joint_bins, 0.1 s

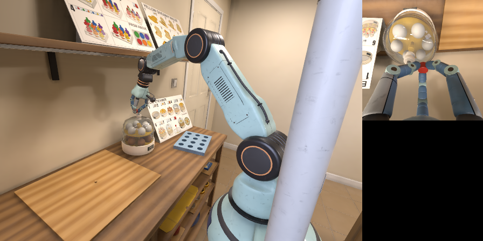R joints 17 33 73 8 52 -77, 644 -172 267, 32 -1 -95, 53 83 17, 15, tips 0 -14 146, 13 8 146, -15 8 146. Torso joints 317. Base. Camera 11 479 540, 44 -83 -34, -87 -49 8

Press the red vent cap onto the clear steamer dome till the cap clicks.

131 131 124 130 127 125 27 128 128 128 128 128 128 128 128 128 128 128 128 128
